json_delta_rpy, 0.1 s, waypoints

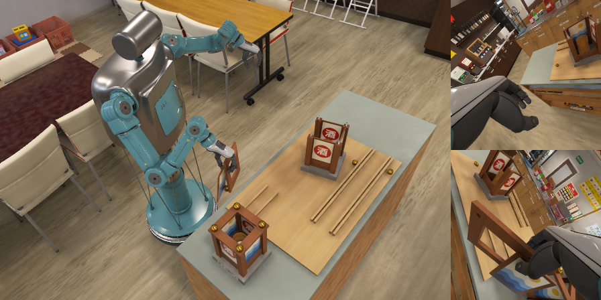R 470 -239 1042, 0 -18 -98, 100 1 0, 14, tips 16 33 124, 21 61 125, 4 62 124. L 440 341 1150, 0 0 -100, -92 -39 0, 30, tips 15 -25 125, 21 -69 126, 4 -69 126. Base. Camera 832 -1069 2101, -27 63 -73, 95 30 -10

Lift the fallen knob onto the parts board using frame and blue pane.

{"right": {"position": {"x": 0.4, "y": -0.6, "z": 0.5}, "rotation": {"roll": 0.1, "pitch": -0.1, "yaw": -0.6}, "grip": 0.01, "thumb": {"thumb_x": 2.6, "thumb_y": 23.0, "thumb_z": -9.0}, "index": {"index_x": -1.0, "index_y": -16.6, "index_z": -6.8}, "middle": {"middle_x": 0.6, "middle_y": -7.6, "middle_z": -2.5}}, "left": {"position": {"x": 0.1, "y": -0.2, "z": 0.0}, "thumb": {"thumb_x": 0.1, "thumb_y": 0.2, "thumb_z": 0.0}, "index": {"index_x": 0.0, "index_y": 0.3, "index_z": 0.2}, "middle": {"middle_x": -0.1, "middle_y": -0.5, "middle_z": -0.8}}, "base": {"forward": 3.2, "left": 3.2, "turn_left": -0.3}}
